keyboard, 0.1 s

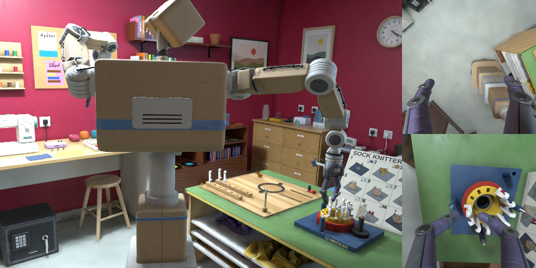R 497 463 1179, 0 100 2, 78 -1 63, 32, tips 0 -25 146, 0 24 146. L -469 174 1597, 0 100 0, 99 0 12, 126, tips 0 75 146, 0 -74 147. Base. Camera 1380, 0 19 98, 100 -2 0

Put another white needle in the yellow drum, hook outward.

R> a14 r3 w20 q4 x1
